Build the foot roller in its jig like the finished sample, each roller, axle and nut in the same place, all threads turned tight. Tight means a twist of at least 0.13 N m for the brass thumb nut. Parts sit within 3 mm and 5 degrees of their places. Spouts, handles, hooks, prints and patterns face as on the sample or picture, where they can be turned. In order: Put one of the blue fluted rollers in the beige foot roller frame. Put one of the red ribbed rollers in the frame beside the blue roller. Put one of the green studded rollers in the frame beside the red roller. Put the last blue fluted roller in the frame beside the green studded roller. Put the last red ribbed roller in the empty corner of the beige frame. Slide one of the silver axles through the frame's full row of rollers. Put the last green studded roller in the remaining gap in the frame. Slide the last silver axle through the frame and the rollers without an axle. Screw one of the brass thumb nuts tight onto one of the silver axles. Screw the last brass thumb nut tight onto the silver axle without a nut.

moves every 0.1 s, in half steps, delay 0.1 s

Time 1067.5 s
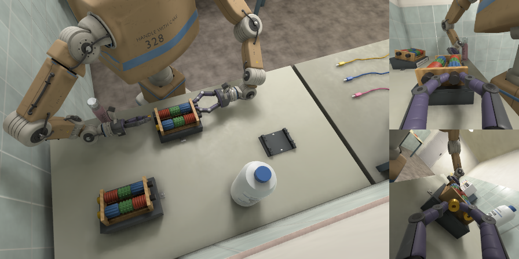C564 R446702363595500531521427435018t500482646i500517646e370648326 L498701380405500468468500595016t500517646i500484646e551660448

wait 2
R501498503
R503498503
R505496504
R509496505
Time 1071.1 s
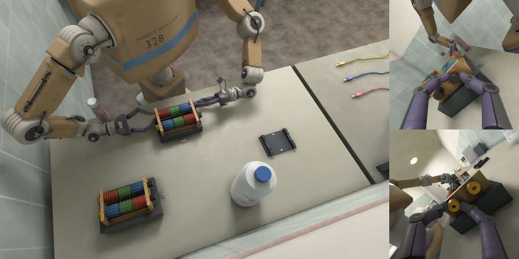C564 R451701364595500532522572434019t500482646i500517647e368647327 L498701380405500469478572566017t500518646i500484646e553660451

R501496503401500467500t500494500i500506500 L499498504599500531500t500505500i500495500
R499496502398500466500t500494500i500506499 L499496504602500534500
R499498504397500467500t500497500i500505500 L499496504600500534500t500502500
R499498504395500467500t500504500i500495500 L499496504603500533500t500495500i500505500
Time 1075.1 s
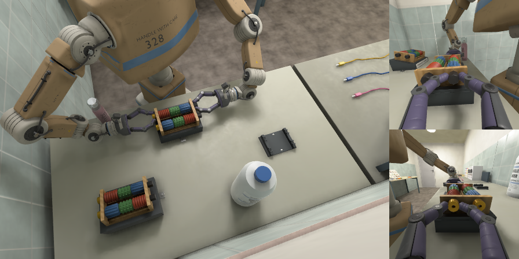C564 R451701364595500531530523407018t500481646i500516646e368647327 L498701380405500469470523593017t500516646i500482646e552660449

R499496502597500531500t500511496i500483493 L501498503405498470500t500489496i500516494
R499496504561500519500t500504499i500494498 L499496502441500481500t500496499i500505499
R499496504515500505500t500499500i500501500 L499498502485500495500t500501500i500498500
R499496504460500487500t500497500i500503500 L499498504540500513500t500503500i500496500
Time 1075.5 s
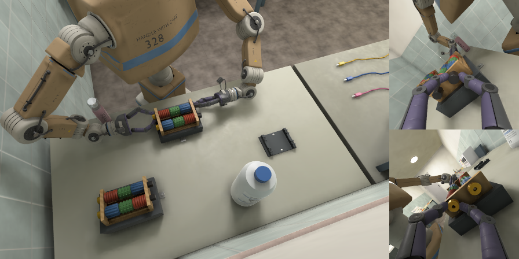C564 R451701364595500531521573435019t500481646i500517646e367647328 L498701380405500469479573565018t500517646i500482647e553660450

R499496504416500473500t500495500i500504500 L499498504584500527500t500504500i500494500
R499498502399500468500t500494500i500506500 L499498502601500532500i500496500
R501498503397500467500t500497500i500506500 L499496502603500533500t500504500i500498500
R501496503397500467500i500504500 L499496504601500532500
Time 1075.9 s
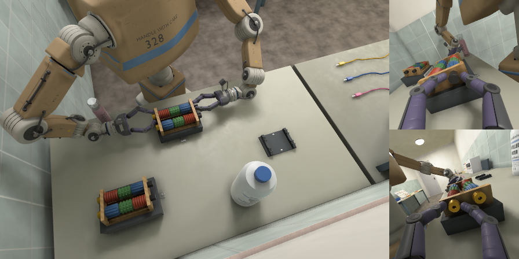C564 R451701364595500531530527409028t500476646i500521647e367647328 L498701380405500469470527592026t500520646i500478647e551660449

R499496502397500467500t500505500i500495500e509502492 L499498504601500532500t500495500i500505500e485500481
R499498502399498468500i500495500 L499498504599500531500t500495500
R501498503405498470500t500505500i500495500 L499496504593500531500t500495500i500505500
R499498504443500482500t500505500i500495500 L497496503557500520500t500495500i500505500
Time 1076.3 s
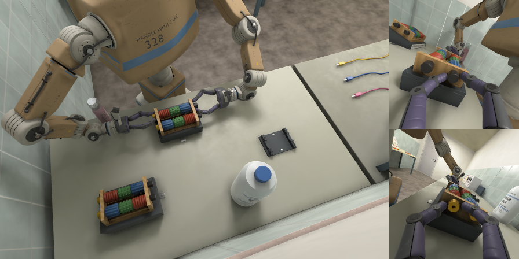C564 R451701364595500531527448419026t500478646i500521647e369647327 L498701380405500469473448581022t500519646i500480647e548660445

R499498504489500496500t500499500i500495500 L499496504510500503500t500495500i500500499
R501498503540500513500t500499500i500495500 L499496504459502485500t500494498i500508497
R501496503580500525500t500504499i500494498 L499498504419500472500t500490495i500517493
R499498504597500531500t500511496i500487494 L499498504401500469500t500486493i500525490
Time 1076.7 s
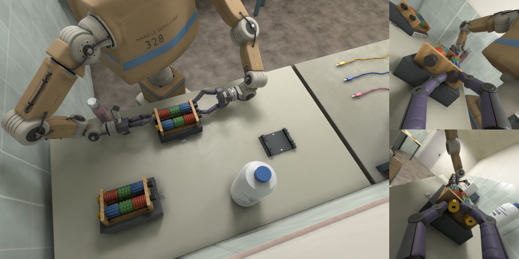C564 R451701364595500531525438425022t500479646i500518647e369647327 L498701380405500469476438574019t500516647i500480647e547660443

R499498504600500534500t500517494i500480490 L499496502397500467500
R499498502600500534500t500516494i500478490 L501496503399500468500t500486494
R497498501603500533500 L501496504399500468500
R497498503605502533500e502502501 L501496504397500467500i500522491
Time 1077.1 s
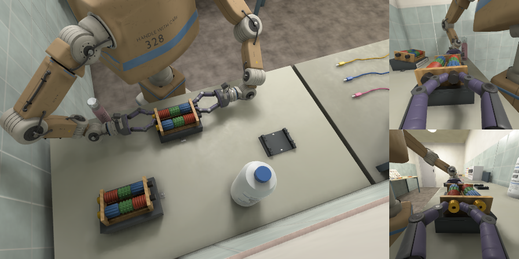C564 R451701364595500531531513406018t500482646i500517646e368647328 L498701380405500469469513594017t500516646i500482646e551661448

R499498504595502532500t500511496i500483493 L501496503403500469500t500489496i500517494
R497498501559500519500t500504499i500494498 L501496503439498481500t500496498i500506498
R497498503513500504500t500499500i500501500 L501496504487498496500t500501500i500499500
R499496504460500487500t500497500i500503500 L501496504540500513500t500503500i500497500
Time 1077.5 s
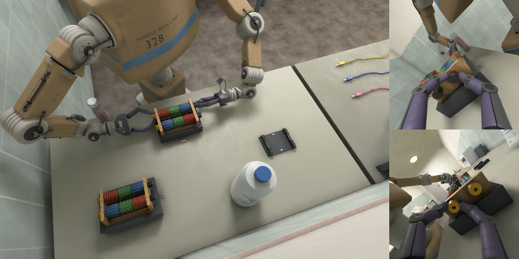C564 R451701364595500531521572434019t500481646i500517646e367647328 L498701380405500469479573565017t500516646i500482646e553660451

R499496502416500473500t500495500i500504500 L499498502583500528500t500504500i500495500
R499496502397500467500t500494500i500505500 L499498502602500534500
R499498502397500467500t500497500 L499496504603500533500i500498500
R501498503399498468500 L499498504601500532500t500503500i500499500e487500481
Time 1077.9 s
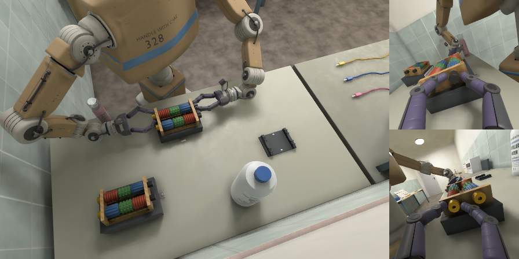C564 R451701364595500531530517406030t500476646i500522647e368647328 L498701380405500468469517594027t500521646i500478646e551661448

R501496503397498467500t500505500i500495500 L499498504601502532500t500495500i500505500
R499496502397500467500 L499498502603502533500
R499498502405500468500t500505500e508504496 L499496502593500530500
R499498504439500481500t500502500i500494500 L499496504559500519500t500494500i500502500
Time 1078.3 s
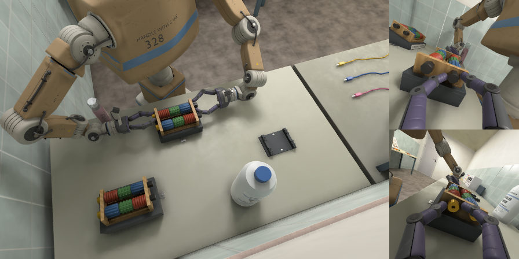C564 R451701364595500531525441423024t500479646i500520647e368647327 L498701380405500469475440576021t500518646i500481647e546660442

Rt500499500i500495500 Lt500494498i500508498
Rt500499500i500498500 Lt500490495i500517493
Rt500507498i500492497 Lt500486493i500524490
R501498503t500513496i500484493 Li500523490
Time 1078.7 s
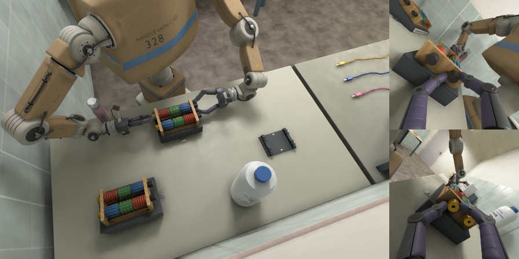C564 R451701364595501531521427435022t500478646i500517647e369647327 L498701380405500469479427565017t500516646i500482646e546660441

Rt500517493i500477489 Lt500485494
Rt500516494
hold
hold
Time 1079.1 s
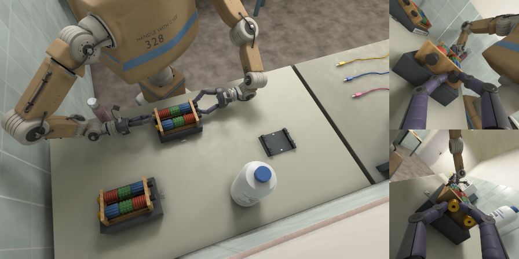C564 R451701364595501531522427435018t500481646i500516646e369647327 L498701380405500469479427565017t500516646i500482646e546660441

hold
L501496504
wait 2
R499496502542500513500 L501498503456500486500
R499496502586500527500 L501498503414500473500
R499498504601500532500 L501496504399500468500
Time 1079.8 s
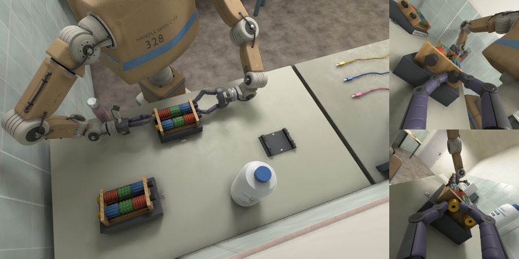C564 R451701364595501531524437426018t500481646i500516646e369647327 L498701380405500469476437574017t500516646i500482646e547660442

R499498504599500531500 L501496504399500468500
R499498502603500533500 L501498504397500467500
R497496501603500533500e503500499 L499496504397500467500
R497496503601500532500 L501496504399498468500
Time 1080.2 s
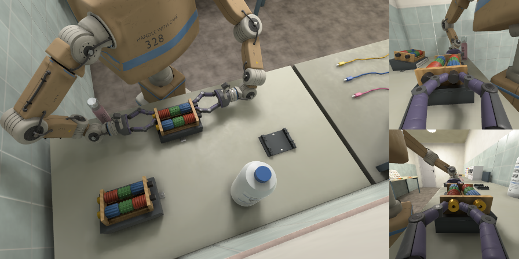C564 R451701364595500531530523408018t500481646i500516646e368647328 L498701380405500469470523593017t500516646i500482646e552660449

R499496504597500531500t500512496i500483493 L501496503403500469500t500489495i500517493
R499496504560500521500t500504499i500494498 L501496503439500481500t500496498i500506498
R499496502515500505500t500499500i500501500 L501496504484500497500t500501500i500499500
R501498503460500487500t500496500i500503500 L501496504539500515500t500503500i500496500
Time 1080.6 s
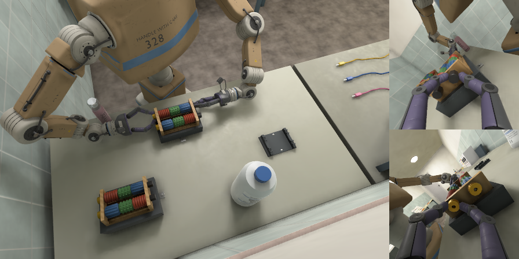C564 R451701364595500532522572434019t500481646i500517647e367647328 L498701380405500469479572566018t500517646i500483646e553660450

R501498503416500473500t500494500i500504500 L499496502584500527500t500504500i500494500
R499496502401500469500t500494500i500506500 L499498502599500531500
R499496502399500468500t500497500 L499498504601500532500i500498500e490502486
R499498502395500467500i500503500 L499496504605500533500t500502500
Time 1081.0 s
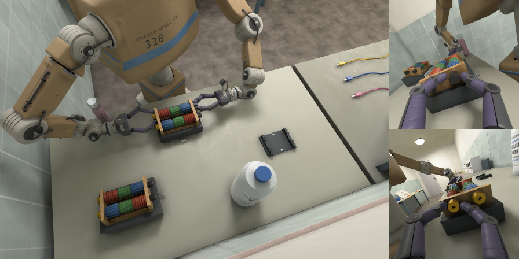C564 R451701364595501531530528409029t500476646i500521647e368647328 L498701380405500469470528591027t500521646i500478646e551660449

R499498504398500466500t500505500i500494500 L499498504601500532500t500495500i500504500
R501498504400498466500i500494500e510504495 L499498504599500533500
R501498503403500469500t500505500 L499496502595500532500i500504500
R501498503441500481500t500505500i500494500 L499496502559502519500t500495500i500504500
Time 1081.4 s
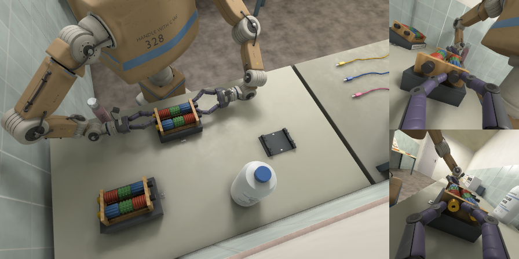C564 R451701364595500531527449418025t500478646i500520647e369648327 L498701380405500468473448581022t500518646i500479646e548660445

R499496502487500496500t500501500i500494500 L499496504511502504500t500499500i500504500
R499496502540500513500t500501500i500499500 L499496504458500487500t500497499i500504499
R501496504582500526500t500507497i500491496 L499498504416500473500t500491496i500512495
R501498504599500533500t500514495i500484493 L499498504400500466500t500486494i500520492
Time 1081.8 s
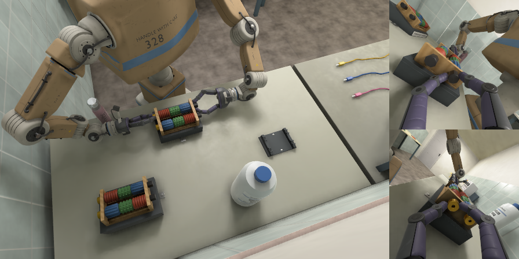C564 R451701364595500531524438426021t500479647i500517648e369647327 L498701380405500469476437574020t500517647i500481647e547660443

R499498502602500534500t500517493i500478490 L499498504398498466500t500484493i500521491
R499496502603500533500 L501498503397498467500i500521491
R499496502601500532500t500516494i500478490e503502499 L501498503399500468500
R499498502601500532500 L501496503399500468500
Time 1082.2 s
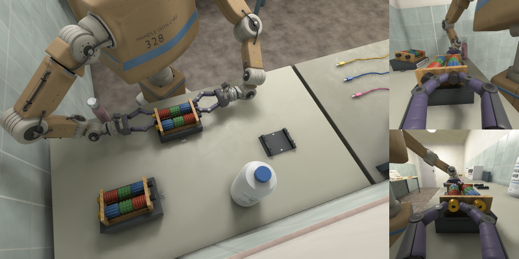C564 R451701364595500531531514406018t500481646i500516647e367647328 L498701380405500469469514594017t500516646i500483646e551660448

R499498502595502530500t500512496i500483493 L501496503407500470500t500488495i500516494
R499496504560500521500t500504499i500494498 L501496503441500481500t500496499i500506499
R499496504515500505500t500499500i500501500 L501496504485500495500t500501500i500499500
R499496502460500487500t500497500i500503500 L501496503540500513500t500503500i500497500
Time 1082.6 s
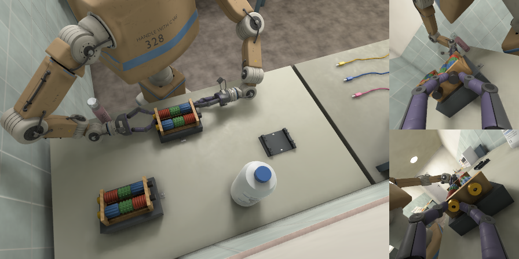C564 R451701364595501531521573435019t500481646i500517647e367647328 L498701380405500469479572566017t500516646i500482646e553660450

R499496502416500473500t500495500i500504500 L499498502584500527500t500504500i500495500
R499498502399500468500t500493500i500507500 L499498504601500532500
R499498502395500467500t500497500 L499498504603500533500i500499500
R499498504395498467500t500499500i500503500 L499498504603500533500t500503500i500499500e486500483
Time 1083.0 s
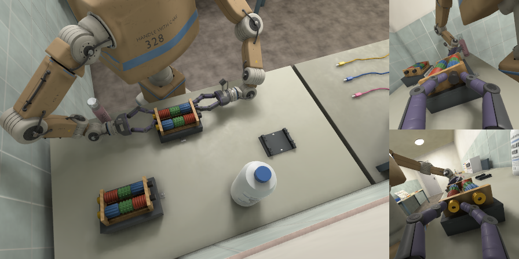C564 R451701364595500531530528409028t500476646i500521647e367647328 L498701380405500469470527592026t500520646i500478646e551660449

R499498504395498467500t500505500i500494500 L499496504603500533500t500494500i500505500
R499498502397500467500t500505500i500494500e510504495 L499496502603500533500t500494500
R501498503403500467500t500505500i500494500 L499496502595500532500
R501498503443500482500t500505500i500494500 L499496504555500517500t500497500i500499500
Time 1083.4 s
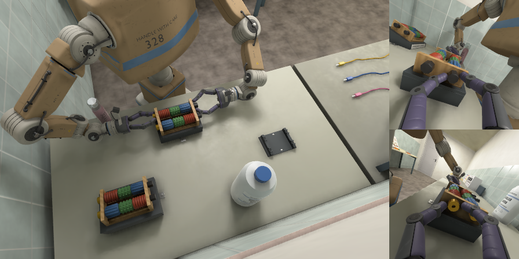C564 R451701364595501531527448419026t500478646i500521647e369647327 L498701380405500469473447581021t500517646i500480647e548660444

R499496504483500495500t500500499i500494500 L497498503517500505500t500494497i500509497
Rt500499500i500497500 L499498504t500488495i500517494
Rt500507497i500491496 Lt500485493i500524490
Rt500514496i500484493
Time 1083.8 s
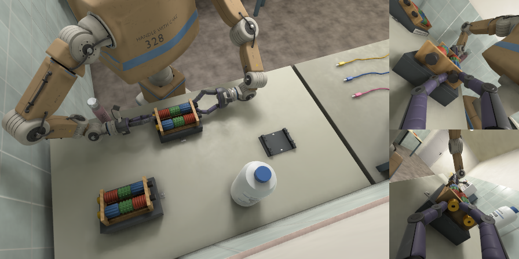C564 R451701364595500531521427435022t500478646i500517648e369648327 L498701380405500469479427565018t500516646i500481646e546660442

Rt500519493i500478489 Lt500485494
R501498503504500501500i500479490
R499498502538500512500i500478490
R499496502578500525500
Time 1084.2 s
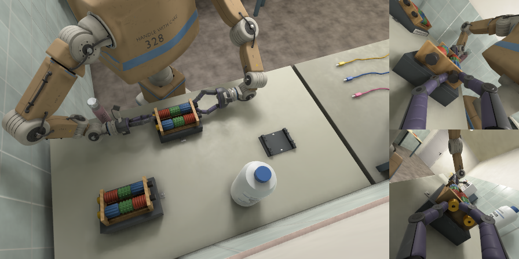C564 R451701364595500531522429434018t500481646i500516646e369648327 L498701380405500469479427565017t500515646i500482646e546660442

R499496502597500531500
R499496504601500532500
R499498504602500534500
R499496502602500534500
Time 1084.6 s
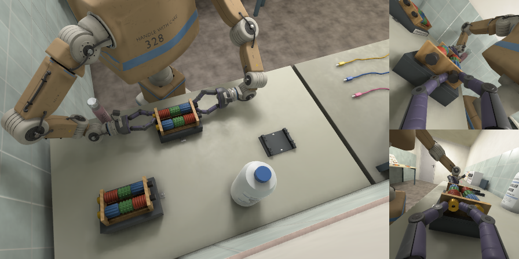C564 R451701364595500531531490405018t500481646i500516647e368647328 L498701380405500469479427565017t500515646i500482646e546660442

R499496502601500532500e501500498
R499496502599500531500t500513495i500482492
R501496503563500520500t500505499i500493498
R501496504519502506500t500499500i500501500
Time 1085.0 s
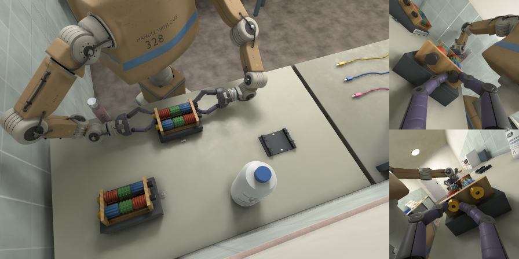C564 R451701364595500532522570432018t500482646i500517647e367647328 L498701380405500469479427565017t500515646i500482646e546660442

R501498503464500489500t500496500i500502500
R501498503420500475500t500494500i500504500
R501498503401500469500t500493500i500506500
R499498504397500467500t500497500 L499496504
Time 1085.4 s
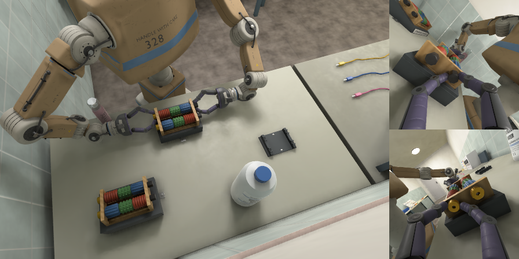C564 R451701364595500531527548417025t500478646i500519647e368647328 L498701380405500469479427565017t500515646i500482646e546660442

R499498502397500467500
R499498502395498467500t500505500i500494500e511502493
R501496503397498467500i500494499
R501496503403500469500t500505500i500494499
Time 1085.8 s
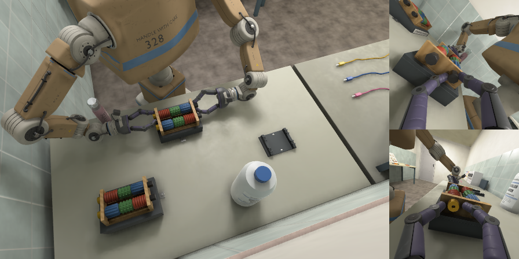C564 R451701364595500531530469410031t500476646i500524647e369648327 L498701380405500469479427565017t500515646i500482646e546660442

R499498504435500480500t500502500i500494500
R499498504483500495500t500499500i500495500
R501496503536500511500t500501500i500499500
R501496503578500525500t500507498i500493497
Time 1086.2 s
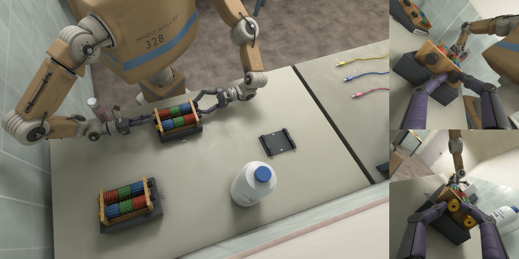C564 R451701364595501531522428434022t500479646i500517647e369648327 L498701380405500469479427565017t500515646i500482646e546660442

R499498504597500531500t500513496i500485493
R499498504601500532500t500517494i500478490
R499498502601500532500t500515494
R499498502603500533500t500515494i500478490
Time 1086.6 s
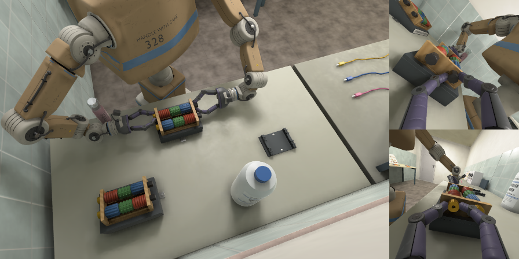C564 R451701364595500531531490405018t500481646i500516646e368648328 L498701380405500469479427565017t500515646i500482646e546660442

R499496504602500534500e500500500
R499496502597500533500t500512496i500482493
R499496502563502520500t500505499i500493498
R499498504519502506500t500499500i500501500
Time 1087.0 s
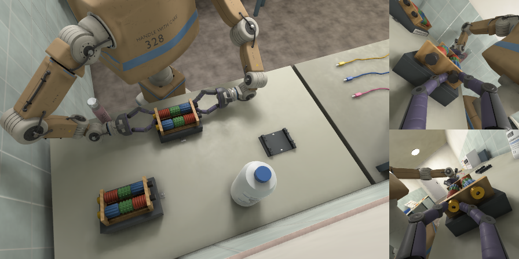C564 R452701364595500532523566428018t500481646i500516646e368647328 L498701380405500469479427565017t500515646i500482646e546660442

R499498502466500489500t500497500i500503500
R499496502420498475500t500495500i500504500
R499496502399500468500t500494500i500506500
R501498503397500467500t500497500
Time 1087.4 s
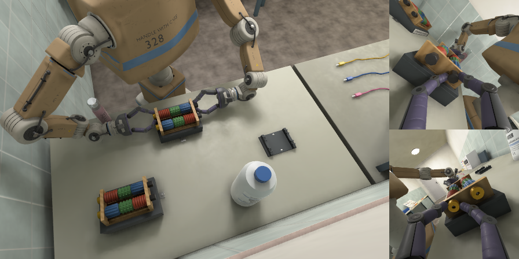C564 R451701364595500531527548417024t500478646i500519647e367647328 L498701380405500469479427565017t500515646i500482646e546660442

R501498504395500467500e511502493
R499498504397498467500t500505500i500495500
R499498502397498467500
R499498502403500467500t500505500
